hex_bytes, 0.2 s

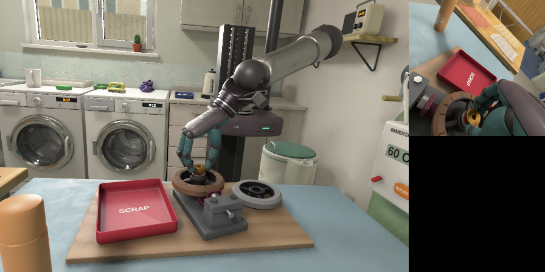R 4 231 552, -1 100 1, -95 0 -33, 22, tips 16 27 124, 21 65 125, 4 62 125, -13 59 121, -27 61 110. Camera 330, 2 28 96, 100 -7 0

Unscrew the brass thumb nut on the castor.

8027FF807802801860EDE7F57E981780080080080780F808800800800800800800
